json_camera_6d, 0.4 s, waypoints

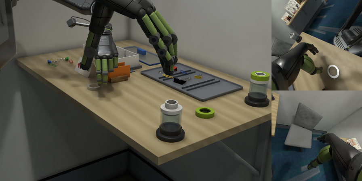R -14 -41 552, 0 93 37, 100 1 -1, 96, tips 15 -12 123, 21 106 124, 4 106 125, -13 107 122, -28 104 102. L -114 -43 1260, 0 93 37, -16 -36 92, 58, tips 15 -10 124, 24 -84 125, 6 -83 125, -10 -40 66, -22 -39 59. Base. Camera 481, 0 -93 -37
{"right": {"position": [-0.014, -0.041, 0.552], "rotation": [0.013, -0.367, 0.930, 1.000, 0.007, -0.011], "gripper": 0.096, "thumb": [0.015, -0.012, 0.123], "index": [0.021, 0.106, 0.124], "middle": [0.004, 0.106, 0.125], "ring": [-0.013, 0.107, 0.122], "little": [-0.028, 0.104, 0.102]}, "left": {"position": [-0.114, -0.043, 1.260], "rotation": [-0.987, 0.063, -0.148, -0.161, -0.364, 0.917], "gripper": 0.058, "thumb": [0.015, -0.010, 0.124], "index": [0.024, -0.084, 0.125], "middle": [0.006, -0.083, 0.125], "ring": [-0.010, -0.040, 0.066], "little": [-0.022, -0.039, 0.059]}, "base": [0.000, 0.000, 0.000]}

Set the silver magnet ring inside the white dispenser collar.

{"right": {"position": [-0.014, -0.041, 0.552], "rotation": [0.013, -0.367, 0.930, 1.000, 0.006, -0.011], "gripper": 0.096, "thumb": [0.015, -0.012, 0.123], "index": [0.021, 0.106, 0.124], "middle": [0.004, 0.106, 0.125], "ring": [-0.013, 0.107, 0.122], "little": [-0.028, 0.104, 0.102]}, "left": {"position": [-0.150, -0.048, 1.312], "rotation": [-0.986, 0.066, -0.154, -0.167, -0.360, 0.918], "gripper": 0.058, "thumb": [0.015, -0.010, 0.124], "index": [0.024, -0.084, 0.125], "middle": [0.006, -0.083, 0.125], "ring": [-0.010, -0.040, 0.065], "little": [-0.021, -0.039, 0.059]}, "base": [0.000, 0.000, 0.000]}
